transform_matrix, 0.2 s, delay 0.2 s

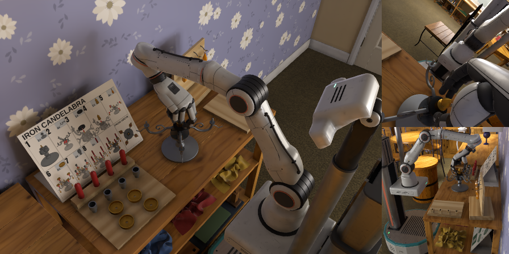R 557 -1 177, 1 0 -100, -99 -14 -1, 42, tips 21 34 176, 33 98 178, 9 98 178, -14 57 91, -31 56 81. Base. Camera -103 727 1154, 44 -53 -72, -76 -65 1
matrix: 0.137 -0.991 0.008 0.557 -0.991 -0.137 0.003 -0.001 -0.002 -0.009 -1.000 0.177; gripper: 0.042; thumb: 0.021 0.034 0.176; index: 0.033 0.098 0.178; middle: 0.009 0.098 0.178; ring: -0.014 0.057 0.091; little: -0.031 0.056 0.081
base: 0.000 0.000 0.000

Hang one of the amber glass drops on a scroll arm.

matrix: 0.467 -0.880 0.088 0.558 -0.882 -0.470 -0.018 -0.005 0.057 -0.070 -0.996 0.210; ring: -0.014 0.057 0.093; little: -0.030 0.056 0.084
